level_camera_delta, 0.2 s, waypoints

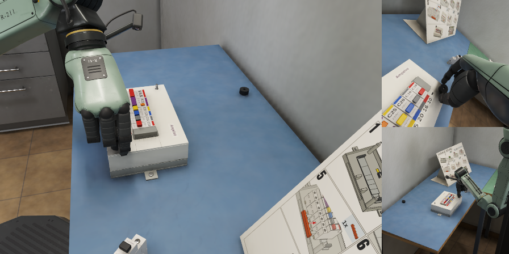R -123 371 435, 0 100 0, 35 0 -94, 15, tips 15 32 149, 26 78 150, 8 53 84, -13 50 74. Base. Camera 451, 2 61 79, 100 -3 0

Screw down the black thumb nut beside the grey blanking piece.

R500500500500500500488t486509500i512491500m500500500r500499500 B500500500
